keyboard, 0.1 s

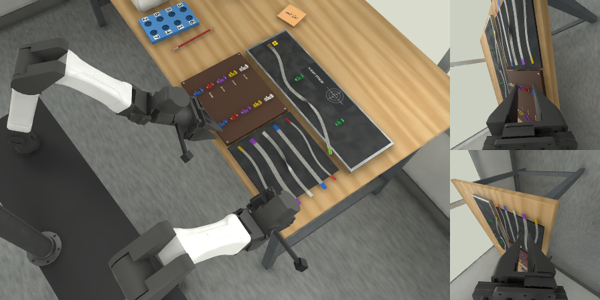R 157 1029 330, 33 73 60, -76 58 -29, 13. L -29 1033 574, 75 62 22, -57 78 -26, 30. Camera 1919, 0 89 45, 100 0 0

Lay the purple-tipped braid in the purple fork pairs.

R> d8 f8 w10 k1 q8 l7 L> d14 f5 w3 i1 q1 l1
